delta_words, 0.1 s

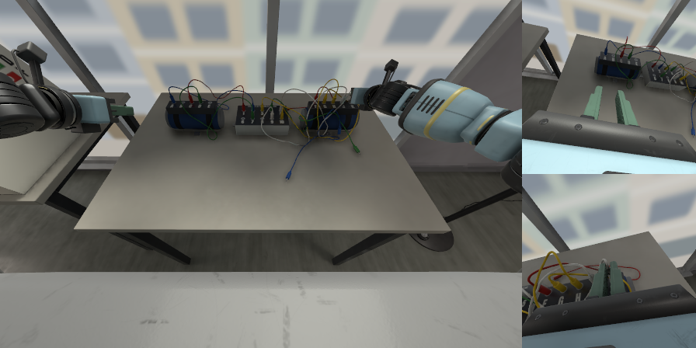R 358 350 632, 1 43 91, 100 0 -1, 7. L -345 255 381, 8 58 81, 100 0 -9, 25. Base. Head 0 54. Camera 1303, 0 81 59, 100 0 0

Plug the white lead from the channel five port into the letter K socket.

R down 14 near 1 tipnear 4 close 1 L right 2 down 1 away 6 tipaway 0 B500500500
